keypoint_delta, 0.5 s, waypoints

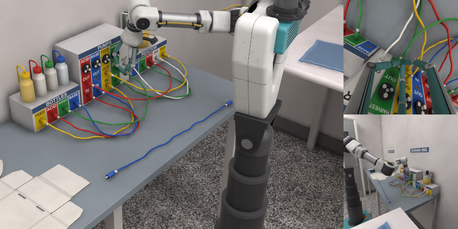R -154 918 1684, -21 96 16, -56 2 -83, 2, tips 0 -7 200, 8 6 200, 0 6 197. Base. Camera 1795, 2 55 83, 100 -3 0

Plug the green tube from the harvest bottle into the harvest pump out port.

R492497507507500515488501486t500522491i475484488m512487493 B500500500
